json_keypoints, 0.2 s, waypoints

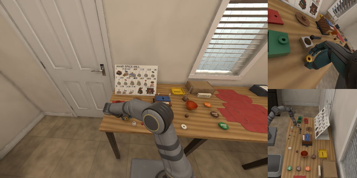R 416 245 23, 0 0 -100, 50 -87 0, 31, tips 13 17 104, 20 59 106, 5 62 105. Base. Camera 25 165 630, 78 5 -63, 6 -100 0
{"arm": {"points": [415.4, 244.1, 142.8, 402.9, 266.7, 22.9, 428.1, 222.6, 22.7], "thumb": [13.2, 17.1, 104.4], "index": [20.3, 59.5, 105.5], "middle": [5.4, 61.5, 104.9]}, "base": [0.0, 0.0, 0.000]}

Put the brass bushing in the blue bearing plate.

{"arm": {"points": [415.8, 244.1, 140.0, 405.4, 263.2, 20.1, 426.6, 226.1, 20.0], "thumb": [13.2, 21.1, 104.4], "index": [20.3, 53.5, 105.5], "middle": [5.4, 57.5, 104.9]}, "base": [0.1, 0.0, 0.000]}
